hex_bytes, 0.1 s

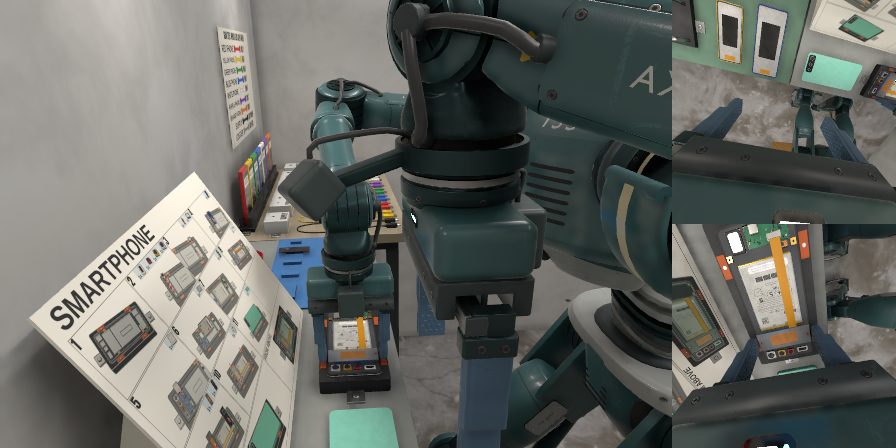R 4 390 542, 0 100 0, 100 0 1, 74. L 65 197 247, 0 100 0, -1 0 100, 110. Base. Camera 1248, -2 35 94, 100 5 0

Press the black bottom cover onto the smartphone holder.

8008007C0800800800541800800800800800800000800800800
